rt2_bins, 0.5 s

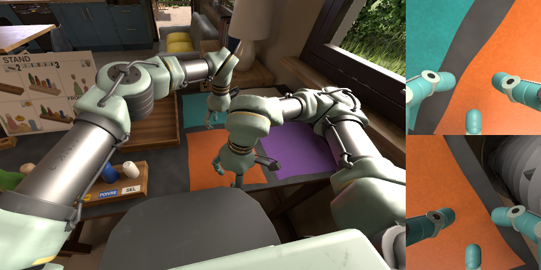R 297 -139 50, 0 0 -100, -46 89 0, 43, tips 0 -30 146, 26 15 146, -26 15 146. L 531 -150 50, 0 0 -100, -54 -84 0, 44, tips 0 30 147, 26 -15 147, -26 -15 147. Base. Head -10 48. Camera 104 -16 477, 65 -11 -75, -17 -98 0

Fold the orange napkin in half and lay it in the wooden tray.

0 129 128 122 128 128 128 177 128 128 128 128 128 128 128 128 128 128 128 122 128 128 128 177 128 128 128 128 128 128 128 128 128 128 128 128 128 128
